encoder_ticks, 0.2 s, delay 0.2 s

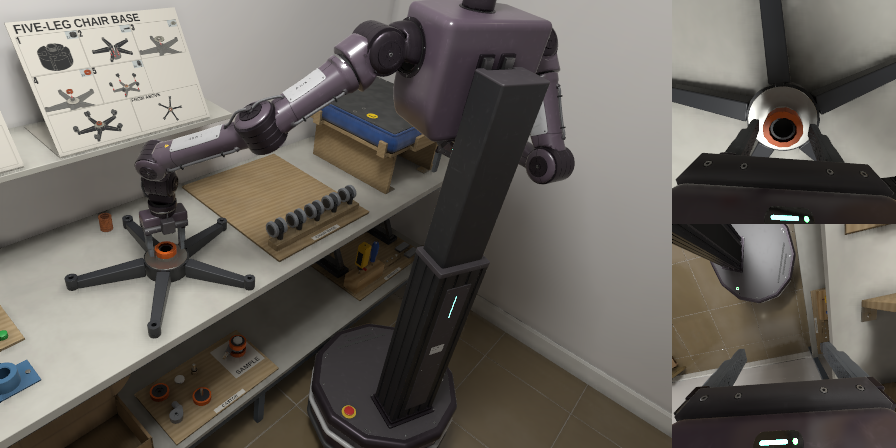R joints -41 2 -4 128 34 -87 45, 240 -244 176, 0 0 -100, 96 26 0, 110. L joints -5 56 4 38 -61 -18 -142, 245 670 77, 0 0 -100, 12 -99 0, 70. Torso joints 899. Base. Camera -845 812 961, 70 -42 -58, -43 -89 13
1586,2068,1997,3509,2435,1055,2563,110,1989,2691,2092,2482,1351,1840,430,70,899,0,0,2048

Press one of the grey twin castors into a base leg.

1586,2065,1999,3507,2435,1057,2560,110,1809,2676,2259,2733,1280,1773,733,65,900,0,0,2048
